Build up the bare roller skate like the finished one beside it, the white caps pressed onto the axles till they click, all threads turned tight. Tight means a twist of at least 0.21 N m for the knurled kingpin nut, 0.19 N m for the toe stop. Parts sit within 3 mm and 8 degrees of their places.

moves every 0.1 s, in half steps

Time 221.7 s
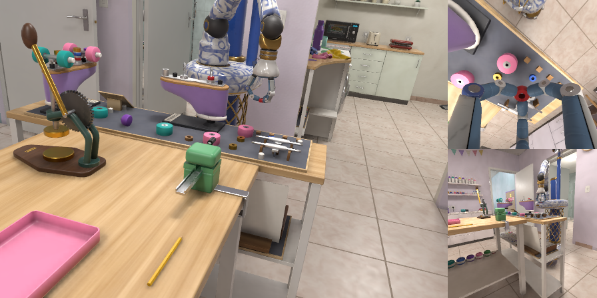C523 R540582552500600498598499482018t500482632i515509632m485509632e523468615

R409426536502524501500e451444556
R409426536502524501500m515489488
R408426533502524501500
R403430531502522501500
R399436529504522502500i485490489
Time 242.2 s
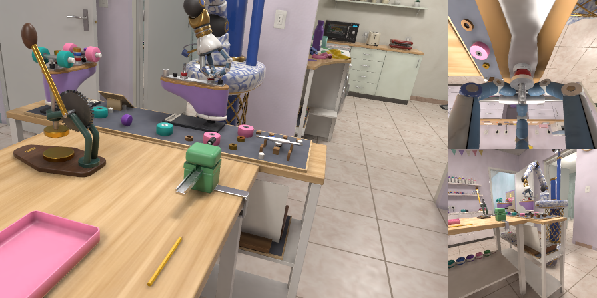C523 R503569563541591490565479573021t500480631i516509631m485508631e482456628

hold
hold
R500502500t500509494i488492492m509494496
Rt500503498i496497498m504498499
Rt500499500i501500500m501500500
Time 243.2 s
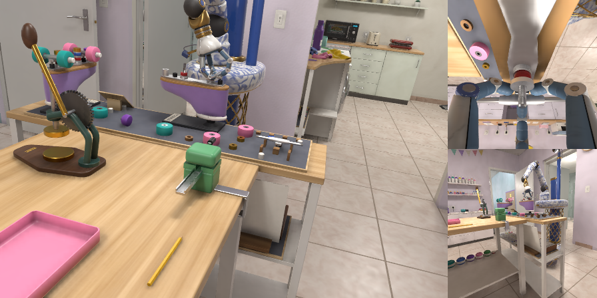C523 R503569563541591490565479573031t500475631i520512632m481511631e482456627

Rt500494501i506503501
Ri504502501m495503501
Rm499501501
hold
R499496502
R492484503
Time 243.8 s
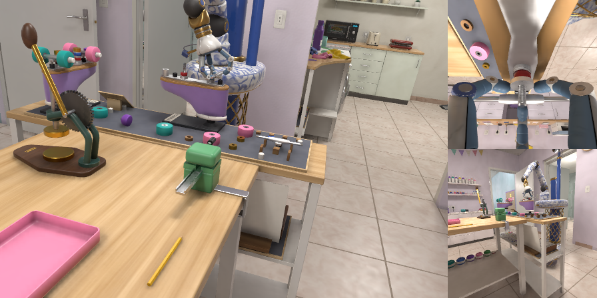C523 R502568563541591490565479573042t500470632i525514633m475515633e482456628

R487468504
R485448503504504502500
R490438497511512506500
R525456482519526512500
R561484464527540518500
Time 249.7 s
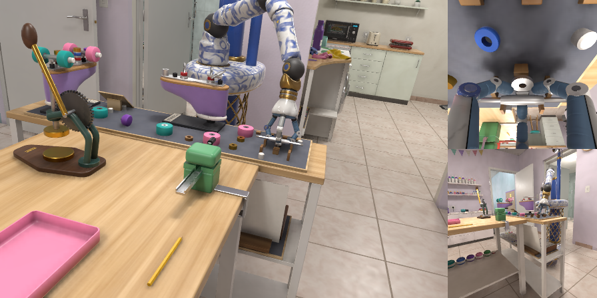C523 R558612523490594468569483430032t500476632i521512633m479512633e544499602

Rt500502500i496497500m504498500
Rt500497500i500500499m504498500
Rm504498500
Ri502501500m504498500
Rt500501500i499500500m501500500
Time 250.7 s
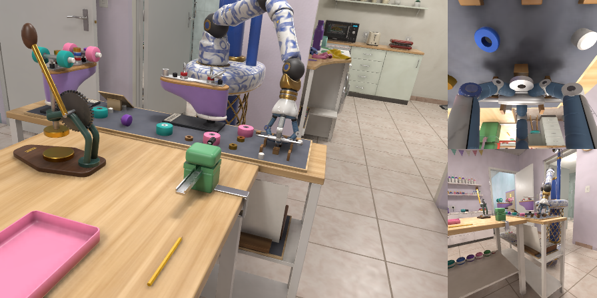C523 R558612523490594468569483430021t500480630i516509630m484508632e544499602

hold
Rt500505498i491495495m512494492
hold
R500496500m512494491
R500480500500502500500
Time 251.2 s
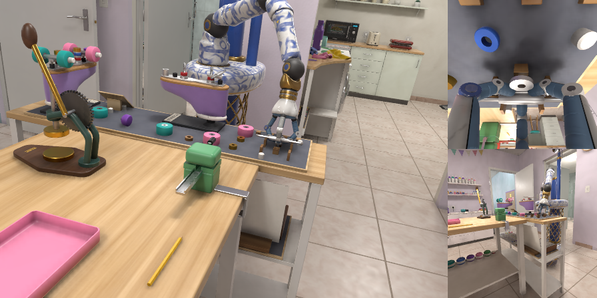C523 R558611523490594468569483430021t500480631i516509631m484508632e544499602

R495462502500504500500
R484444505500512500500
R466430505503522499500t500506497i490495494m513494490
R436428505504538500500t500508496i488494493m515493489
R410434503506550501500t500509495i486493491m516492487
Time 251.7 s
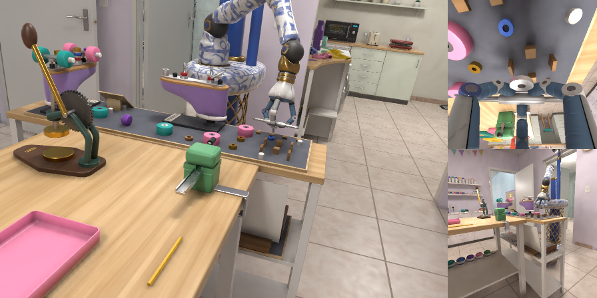C523 R549596525485594471555484418021t500480631i516509631m484508632e541489606

R396442496506554501500i485493490m517492486
R388450489505554503500
R385456483504552505500
R385456479504548505500
R385456479503546504500e468508474
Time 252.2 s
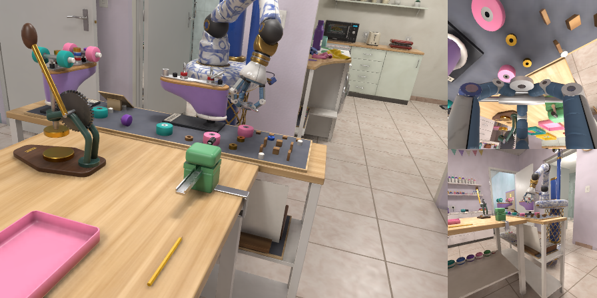C523 R519582522472595486510488401021t500480630i516509631m484509632e531485602

R387452484502544505500
R393446498502542505500
R397442516501542507500
R405442543500540509500
R417446565500538509500
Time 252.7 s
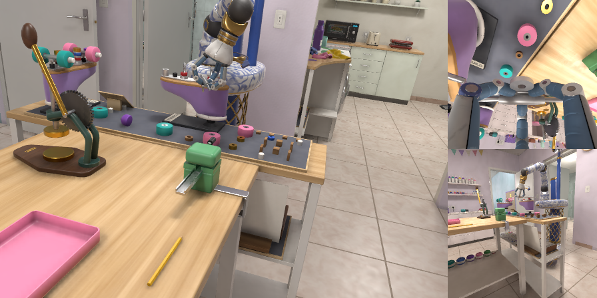C523 R489567525464593500470488405021t500480630i516509631m484509632e523482601

R427452584500536509500
R434460596499534511500
R444466604497532510500
R451470607497530510500e506452562
R457476604497524510500e506456562
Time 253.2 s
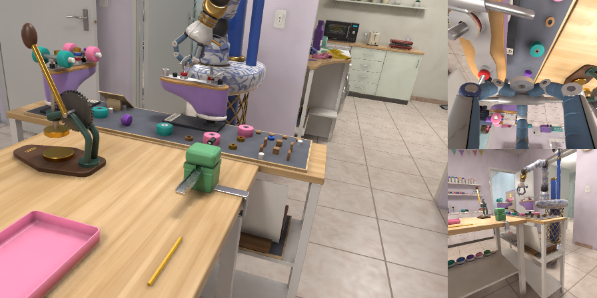C523 R471556551458590510442482420021t500480630i516509631m484509632e522467616

R465482594498520508500e499460558
R474488581499516506500e496468552
R480492564499510506500e496476543
R488496545500506504500
R494500529
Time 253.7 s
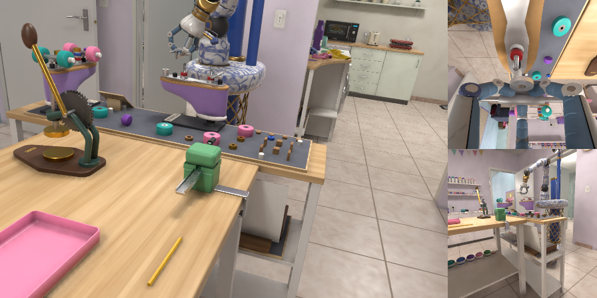C523 R464553572455588513434477429021t500480630i516509631m484509632e521458629

R496500516500502500500
R498498508i486493491m518492485
hold
hold
R500500500
hold
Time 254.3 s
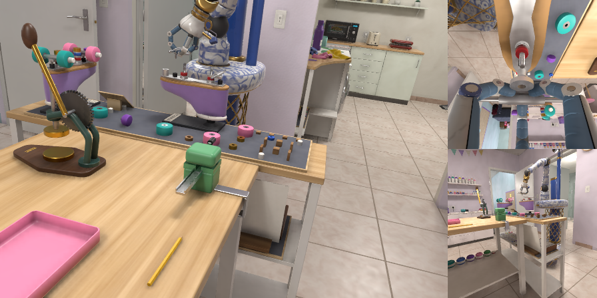C523 R463553574455588513433477429021t500480630i516509631m485509632e520457631

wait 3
R500500500
R500504500
R500508500501502503500
R500510500
R500510500
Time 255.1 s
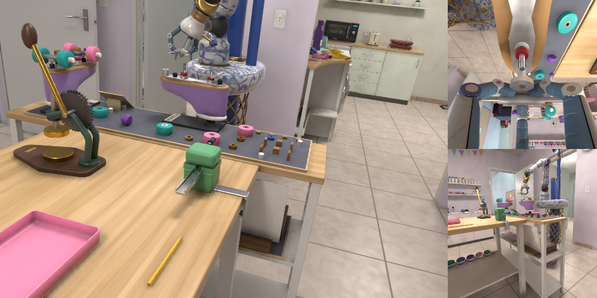C523 R463555574454588514433476430021t500480630i516509631m485509632e521459629

R500510500
R500510500502502501500
R500510500
R500510500
R500510500
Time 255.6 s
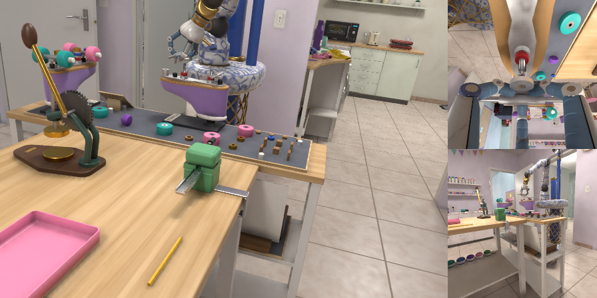C523 R463558574454587515432476430021t500480630i516509631m485509632e522460627

R500510500
R500508500
R500508500
R500506500t500508496i486494492m518492484
R500504500
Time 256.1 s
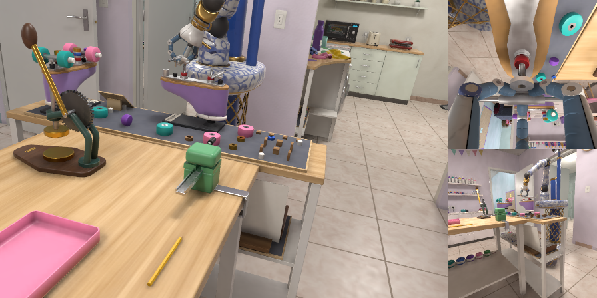C523 R463561574454587515432476430021t500480630i516509631m485509632e523461625

R500506500
R500506500
R500506500
R500508500
R500510500
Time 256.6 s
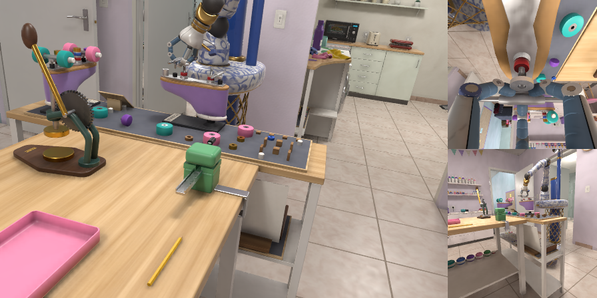C523 R463563574454587515432476430021t500480630i516509631m485509632e523462624

R500512500
R500512500499500497500
R500510500
R499508502499500497500
R499510502499500497500
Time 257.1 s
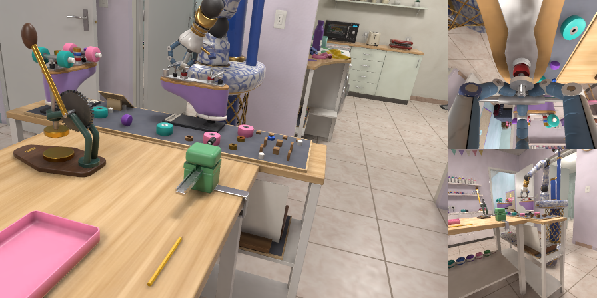C523 R463566574455588515432477430021t500480630i516509631m485509632e523463622

R500510500499498497500
R501510498499496497500
R500508500499496497500
R498508499499496497500
R500506500
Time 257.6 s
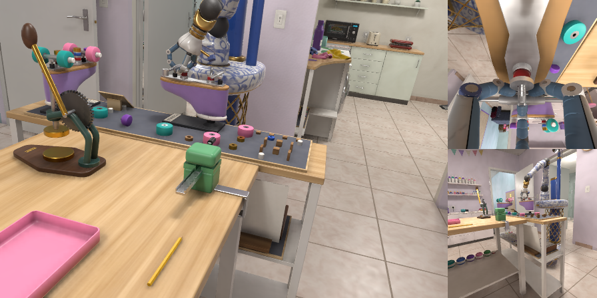C523 R463569574457589513433478429021t500480630i516509631m485509632e522463621

R500506500m519492483
hold
R500498500
hold
hold
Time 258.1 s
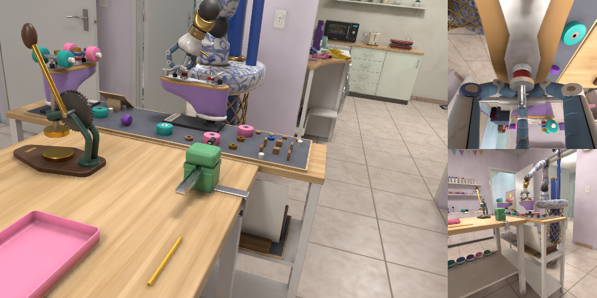C523 R463569574457590513434479428021t500481630i516509630m485509632e522463621

hold
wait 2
R501500498t500504498i492497496m511495491
Rt500501500i499499500m501499499
Rt500499500i501500500m499500500
Rt500498500i501501500m499501500
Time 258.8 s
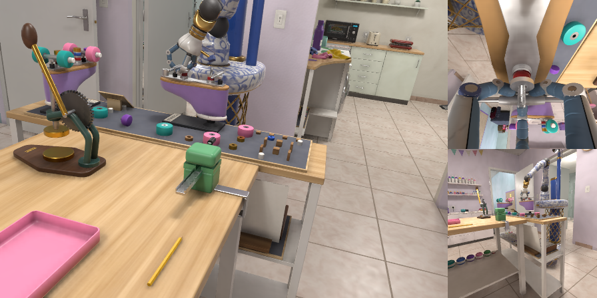C523 R463569574457590513434479428023t500479630i517510631m484509632e522463621

R500500500t500498500i502501500m498501500
Rt500497500i502501500m498502500
Rt500493501i506503500m492505499
Rt500493502i506504501m493504500
Rt500496502i505503501
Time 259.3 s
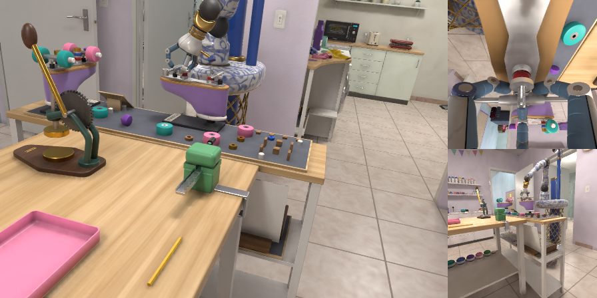C523 R463569574457589513434478428038t500472632i522513632m477514632e522463621

hold
hold
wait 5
R503492499
R510478498
R516464495
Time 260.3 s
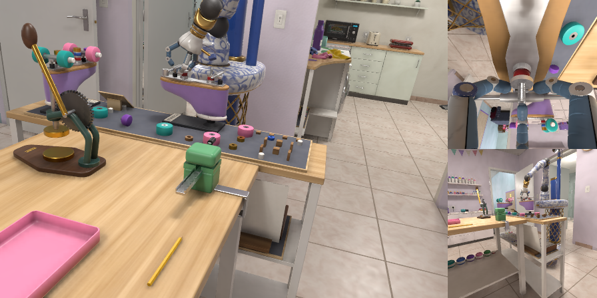C523 R464567574457589513433479428040t500472633i524514632m476514632e522462623

R522456493
R518462496
R508480497
R501496498
hold
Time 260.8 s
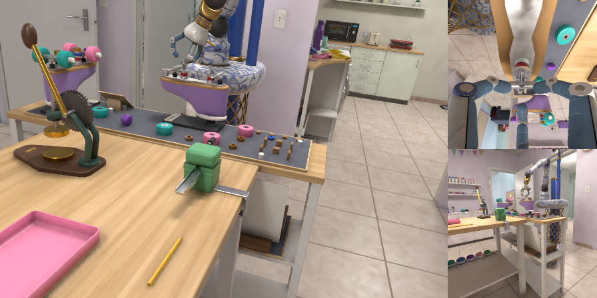C523 R468560572457589513434478428040t500472633i524514632m476514632e521459627

hold
R523494494498500499500t500505500i497498500m504498500
R549486487496502498500t500505499i496498499m504498499
R573480481496504495500t500503500i499499500m501499500
R591480477493506492500t500502499i498498499m503498499
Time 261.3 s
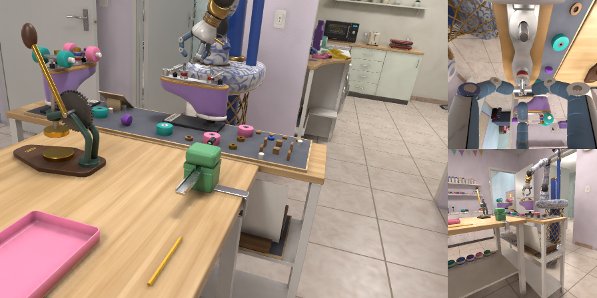C523 R478557570459590511432478430033t500476632i521512632m479513632e523459630

R606488474490506488500t500506497i492495496m509495495
R617498470489508486500t500499500i499499500m502499500
R618516469489510483500t500504498i493496497m507496497e533516497
R613534469490510481500t500497502i503502503m496502503
R606548469490512481500
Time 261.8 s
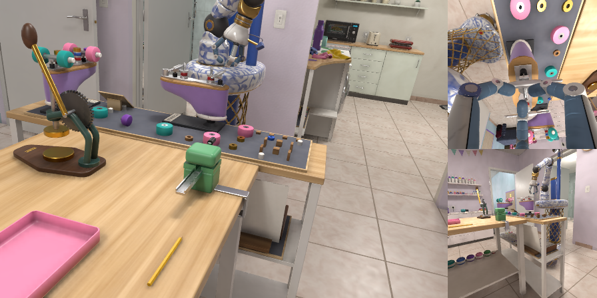C523 R509559562471596505424481438022t500479631i516509630m484509630e531462631

R602560469490512481500
R598570468492512480500
R596574467494512481500
R591578464494512481500
R586580464494512481500
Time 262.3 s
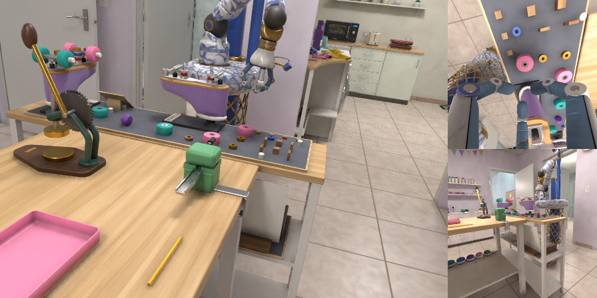C523 R537578552487599501415490449030t500477632i520511633m480511632e541474621

R577582465496510482500
R563580470498508486500
R548572477499506488500e519554467
R531562484497506492500
R515548492498504495500
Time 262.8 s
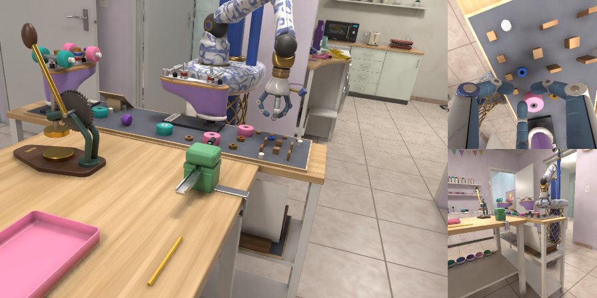C523 R554598545498600501410499456030t500476632i520511633m480511632e547489611

R505532496
R499518497
R500510500
hold
hold
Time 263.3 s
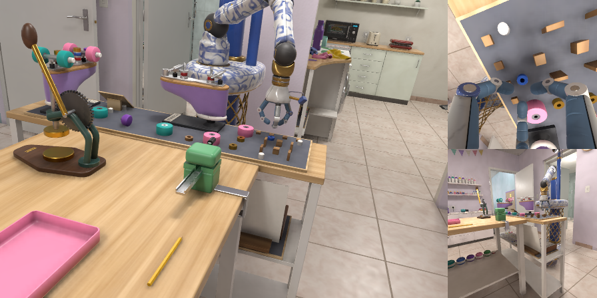C523 R554604545499600500410500456030t500476632i520511633m480511632e547492609

hold
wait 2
R498520499
R498542499
R498546499
R497540501498500499500
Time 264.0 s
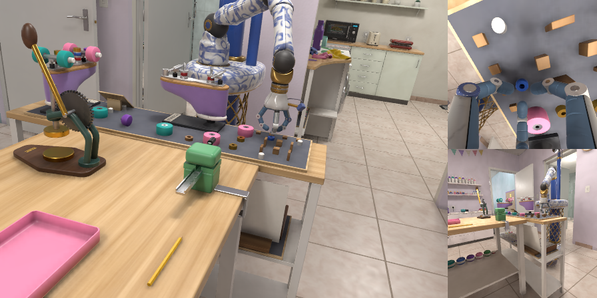C523 R554611545499600501410500456030t500476632i520511633m480511632e548496607

R497530501
R499520502
R500510500
R500506500
hold
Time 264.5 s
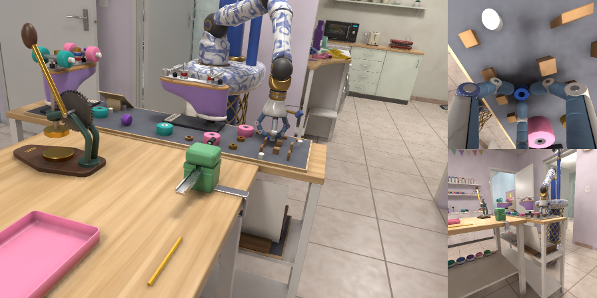C523 R554616545500600500410500456030t500476632i520511633m480511632e548499605

hold
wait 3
Rt500506500i496498500m504498500
hold
Ri496498500m504498500
Rt500504500i496497500m504498500
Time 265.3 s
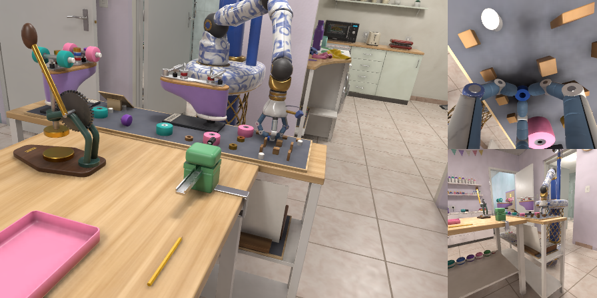C523 R554616545500600500410500456022t500482632i517510633m483510633e548499605

Rt500498500i498499500m500499500
Rt500503498i494496496m506496496
Rt500508494i488493490m513493490
Rt500513492i483491487m517491487
Ri485492488
